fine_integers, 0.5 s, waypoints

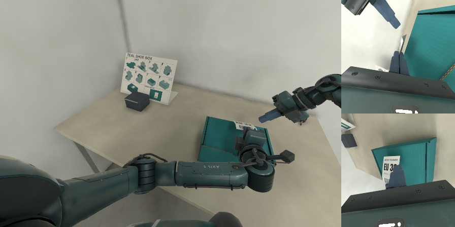R 628 -181 195, 7 57 -82, 4 -82 -56, 0. L 547 -117 187, 98 0 -21, -21 -1 -98, 0. Base. Head 19 39. Camera 110 28 563, 73 26 -63, 33 -94 0
62812,-18098,19531,-25380,-219,-1109,0,54746,-11669,18705,-13729,13530,-11059,20,0,0,0,3395,6795

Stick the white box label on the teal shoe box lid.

62112,-15073,17593,-25382,-221,-1111,108,53450,-11609,14132,-13730,13539,-11057,0,-7,-4,6,3392,6795
